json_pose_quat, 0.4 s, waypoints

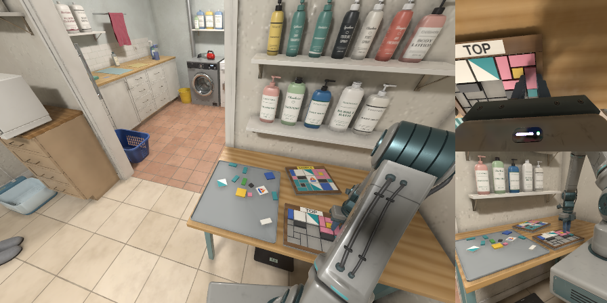R 399 -295 36, 0 0 -100, -23 -97 0, 22. Base. Camera 9 154 748, 78 4 -62, 5 -100 0
{"arm": {"position": [0.399, -0.295, 0.036], "rotation": [0.000, 0.993, -0.118, 0.002], "gripper": 0.022}, "base": [0.000, 0.000, 0.000]}

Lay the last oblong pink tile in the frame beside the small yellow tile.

{"arm": {"gripper": 0.037}}
